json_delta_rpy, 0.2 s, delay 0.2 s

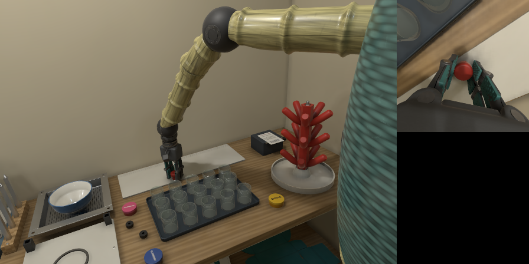R 897 -99 31, 0 0 -100, 94 34 0, 33. Camera 72 430 673, 70 -58 -42, -67 -74 -9

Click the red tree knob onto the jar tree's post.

{"arm": {"position": {"x": 0.2, "y": -0.2, "z": 6.7}, "grip": 0.20}}
